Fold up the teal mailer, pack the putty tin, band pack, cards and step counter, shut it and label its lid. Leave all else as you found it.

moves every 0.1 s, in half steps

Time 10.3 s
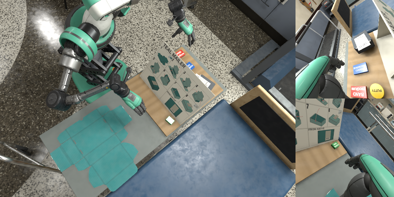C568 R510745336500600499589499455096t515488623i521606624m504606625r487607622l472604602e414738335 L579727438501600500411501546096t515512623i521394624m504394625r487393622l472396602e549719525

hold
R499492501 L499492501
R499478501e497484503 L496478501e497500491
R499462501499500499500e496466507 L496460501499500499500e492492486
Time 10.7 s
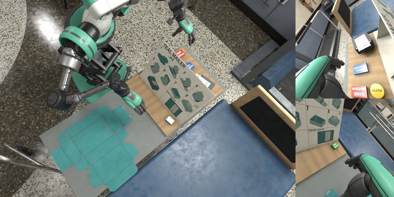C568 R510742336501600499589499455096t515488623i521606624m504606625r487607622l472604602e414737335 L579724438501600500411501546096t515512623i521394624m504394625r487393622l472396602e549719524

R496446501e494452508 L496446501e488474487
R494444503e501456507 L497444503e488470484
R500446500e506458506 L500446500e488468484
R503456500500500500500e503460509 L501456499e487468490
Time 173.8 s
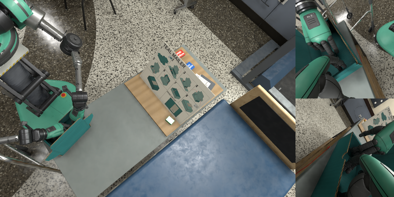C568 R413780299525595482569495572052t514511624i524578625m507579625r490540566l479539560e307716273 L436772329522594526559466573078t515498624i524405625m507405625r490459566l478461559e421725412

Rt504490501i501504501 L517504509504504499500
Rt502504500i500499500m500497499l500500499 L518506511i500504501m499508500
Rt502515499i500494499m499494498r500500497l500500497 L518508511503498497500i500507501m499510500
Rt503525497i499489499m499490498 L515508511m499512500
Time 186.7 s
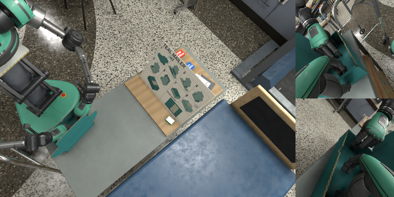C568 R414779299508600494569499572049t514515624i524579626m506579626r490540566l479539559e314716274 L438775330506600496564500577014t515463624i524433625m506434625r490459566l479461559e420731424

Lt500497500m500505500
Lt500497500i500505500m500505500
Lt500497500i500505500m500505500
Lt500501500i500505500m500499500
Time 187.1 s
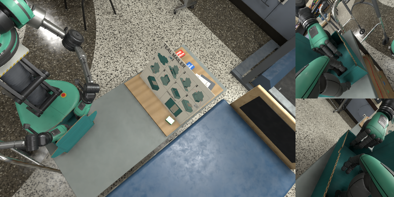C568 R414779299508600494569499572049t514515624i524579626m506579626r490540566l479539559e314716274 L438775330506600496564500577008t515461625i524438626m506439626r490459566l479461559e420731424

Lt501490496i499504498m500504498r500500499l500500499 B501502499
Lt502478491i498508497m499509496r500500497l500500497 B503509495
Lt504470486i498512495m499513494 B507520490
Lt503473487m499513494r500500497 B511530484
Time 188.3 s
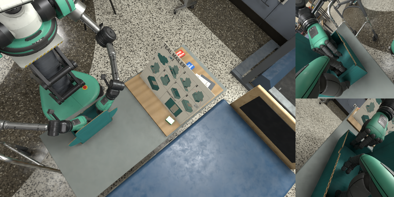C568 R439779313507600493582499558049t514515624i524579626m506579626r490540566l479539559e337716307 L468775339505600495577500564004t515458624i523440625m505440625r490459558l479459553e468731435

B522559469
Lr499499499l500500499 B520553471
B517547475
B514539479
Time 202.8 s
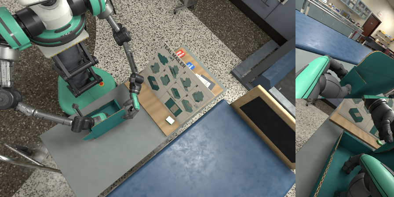C568 R462781321499600505589499546051t516512624i524579625m506578625r490540566l479539559e365718327 L496750322431534437433500574007t514468623i523447625m506445624r490459561l479460555e488747450

Rm500518503 Lt501488497i499507498m499506498r500499498l500500498
Rt499497501 Lt501488497r500499498l500499498
L505504496t501488497i499506498m500505498r500499498
Rt498497500 Lt501486496i499506498m500506498r500499498l501499498
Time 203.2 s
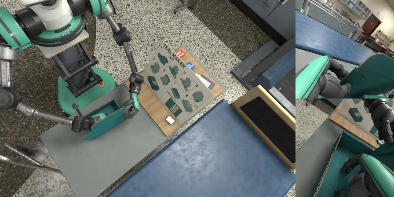C568 R462781321498600505589499546053t517513625i524579625m506582625r490540566l479539559e365718327 L496750322431534437433500574002t514465623i523450624m506448623r490458559l478459553e488747450

Lt501485495i498507497m500507497r500499498
Rt497498500 Lt501483494i498508497m500508497r500499498
Rm500510503 Lt501482494i498509497m499508496l500500499
Rt497500499m499508502
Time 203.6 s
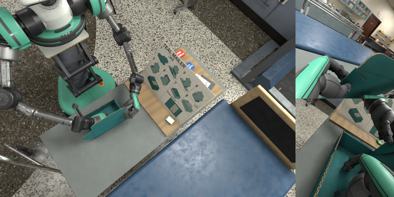C568 R462781321499600505589499546055t516512625i524579625m507585626r490540566l479539559e365718327 L496750322431534437433500574001t514465624i523450625m506449624r490457557l479459552e488747450

Rm499506502 Lm499508496r500499499
Rt497501499m499505502
Rm499504503
Rt497502500m499502503
Rt496503500m499501503
Rt496504501m500500503
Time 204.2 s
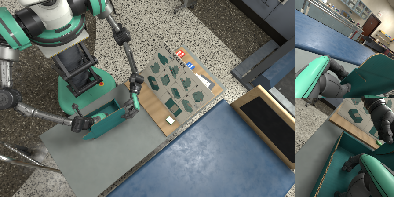C568 R462781321500600506589498546056t515511624i524579625m506584626r490540566l479539559e364719327 L496750322431534437433500574001t514465624i524451625m507449624r490457556l478459551e488747450

Rt496505501m500499503
Rt497505500m500498502 L505506496
Rt497505500m499498502 Lt501488496i499505498m499505497
Rt498506500m499497502 L502506497t500498500i500501500m500501500
Rm499496502 L501506498t500501500i500499500m500499500
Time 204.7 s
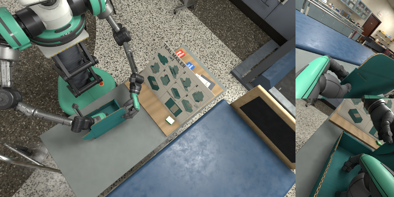C568 R463780321500600505589498546053t514513625i524579625m507584626r490540566l479539559e365718327 L496750322431534437433500574002t515466624i524450625m506448624r490457556l478459551e488747450

Rt499506499m499495501 Lt500501500i500498500m500498500
Rm499494501 L498504499t499501499i500496500m500498499
L497504505t499501500m500497500
Rm499493501 L497504510t500506499i500489500m500490500r500502502l500501502
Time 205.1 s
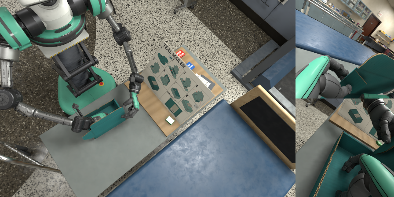C568 R463781321500600506589498546051t513515624i524579625m507583626r490540566l479539559e365719327 L495751323431534437433500574009t514469624i524447625m507445624r490457556l478459551e488748452

Rt500505500m499493501 L497504510t500513500i500484500m500483500r500501504l501503503
R490532497497500505500t501505500m499492501 L497504510t501520500i500480500m500478500r500502506l500502505
R491528499486500496500m499491500 L496504511t501522499i499483500l500500504
R490526501476502486500e461496500 L508504514t502518499m500492501l500500503
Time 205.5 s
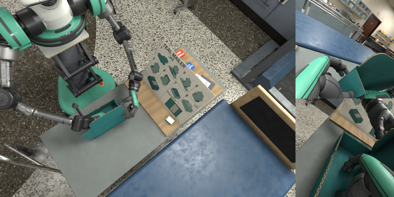C568 R463781321502600501588498547050t514515624i524579625m506581626r490540566l479539559e363718327 L494751326431534437433500574049t515488624i524426625m507423625r490459562l478461556e488748455

R491522504473502482500m499492499 L531508518t501509499i500495500r500500502
R494520506473500479500t500503500m500500499 L548512528t500497501r500500502l501500502
R497516505474498478500m501504499 L546510545t499492501r500500502
R498506503475498476500t500501501m501505500 L526502554503508490500t500490501r500500502l500500502
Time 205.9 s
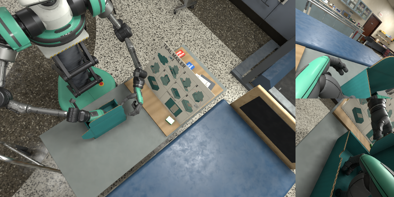C568 R462780321516597479588496547045t516517624i524579625m506575625r490540566l479539559e354717327 L502753333431534437433500574056t515493624i524422625m507421625r490459564l479461559e490747461

R498488503479498481500 L502494552513528466500t500492500l500500501
R496456507483500485500t500500501 L483490546520548445500r500501501
R490418510489500491500t500498500 L475488543525556436500t500498500
R478402510497504501500t500497500 L471488546527556434500
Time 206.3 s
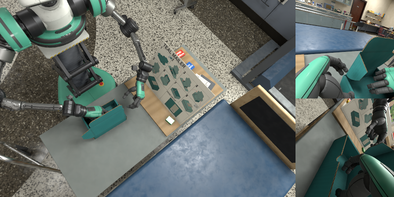C568 R461771322525591467587493548046t515518625i524579625m507578625r490540566l479539559e347714327 L500752344433565463458508590049t515485624i524421625m507421625r490460566l479461560e500740465

R461406503510510510500 L469488545525556433500
R443422490525520517500 L458492536522556434500
R425444475542532524500 L437492517518552434500
R411466462557540526500 L418494494509546436500
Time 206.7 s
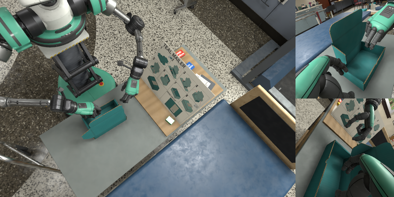C568 R449755321511597479594496534049t515515625i524579625m507578625r490540566l479539559e339705327 L492752353466594497500503600049t515485624i524421625m507421625r490460566l479461560e507731460

R411484446568546519500 L402496473500540440500
R415496435573550510500 L402500454494532446500
R421504429573554505500 L416510433492520454500
R435506428572558500500e471490513 L430520418492510458500
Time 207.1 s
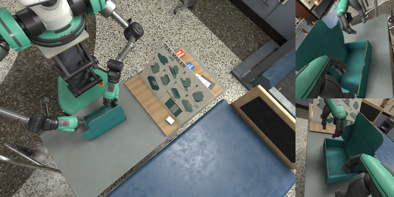C568 R431752310504596528600496496049t515515625i524579625m507578625r490540566l479539559e329701330 L474752344506600499523500597049t515485624i524421625m507421625r490460566l479461560e505730444

R462506430563564491500e481494510 L438524411490506462500
R487504430556568484500 L451532414489504468500
R502504432550572481500 L474552425494502483500
R507502444540564484500 L496578442498500499500
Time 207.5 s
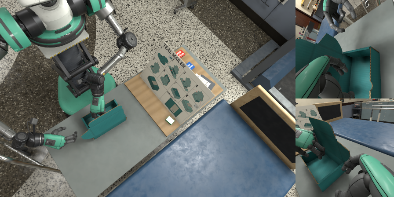C568 R428752296536574557585498448049t515515625i524579625m507578625r490540566l479539559e326701332 L465759326529596493527499596049t515485624i524421625m507421625r490460566l479461560e495730427

R504500470519536490500 L511596465502500513500
L514588485502500517500
R503500502 L509550496e498510508
L503516502499498506500
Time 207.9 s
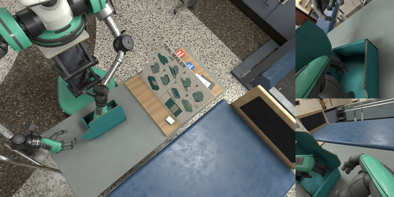C568 R429752292548567556576500435049t515515625i524579625m507578625r490540566l479539559e325701333 L466775321521598494527500596049t515485624i524421625m507421625r490460566l479461560e491733426

R499500502500500500500 L502502501
hold
R508500491504508498500 L500506500501500503500
R531500463511528488500 L496518500501500505500
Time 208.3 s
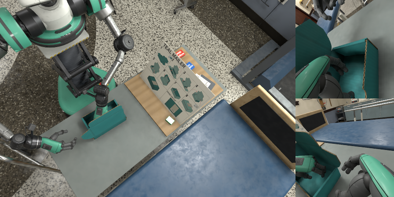C568 R429752291550566556575500433049t515515625i524579625m507578625r490540566l479539559e325702333 L466776321520598494526500596049t515485624i524421625m507421625r490460566l479461560e491733426

R550502441518542478500 L495528497502500508500
R558504432521546473500 L499530497503500511500
R563504444521542473500 L503526499504500514500
R572504475519528472500e544568505 L503528502506498517500
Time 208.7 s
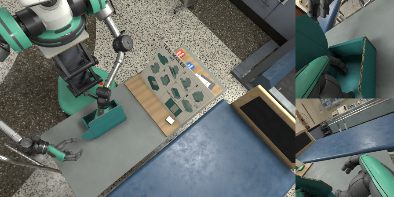C568 R442752279576547545551499414049t515515625i524579625m507578625r490540566l479539559e332710332 L465780320512599495527501596048t515485624i523423625m507421625r490460566l479461560e490734426

R561506506515516474500e532570516 L505534503510498519500
R519510527509508484500e496544523 L505536503510500519500i500497501
R485506538e466514527 L506536506510500515500i501497501
R478508545e460506525 L503534506507500508500i501496500
